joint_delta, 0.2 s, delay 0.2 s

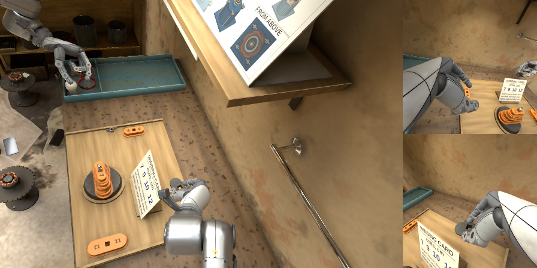R joints 75 65 -82 94 -101 22 -108, 693 -121 981, 5 67 -74, 100 -7 0, 10, tips 15 31 134, 17 69 135, 7 47 69, -11 45 61. L joints 119 77 -147 85 -155 -45 -43, 624 355 1061, -14 -75 -64, -98 19 0, 20, tips 14 -25 134, 16 -76 135, 7 -47 80, -11 -44 71. Torso joints 704. Camera 409 -359 1674, 51 39 -76, 75 -64 18

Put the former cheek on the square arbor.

R522470574638252678828490t502520494i503480493m500501499r500501500 L500500500500500500500501t500500500i500500500m500500500r500500500
